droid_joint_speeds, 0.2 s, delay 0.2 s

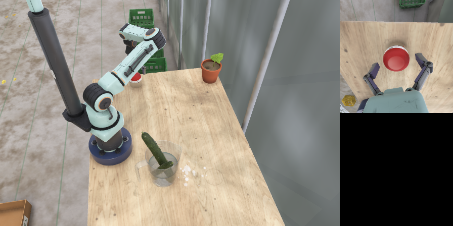R joints 11 71 71 99 68 16 116, 354 171 54, 0 0 -100, 88 -48 0, 86. Camera -386 -562 920, 55 39 -74, 58 -82 0

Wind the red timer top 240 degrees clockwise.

[0.13, -0.53, 0.11, 0.20, -0.08, 0.47, 0.12, 0.00]
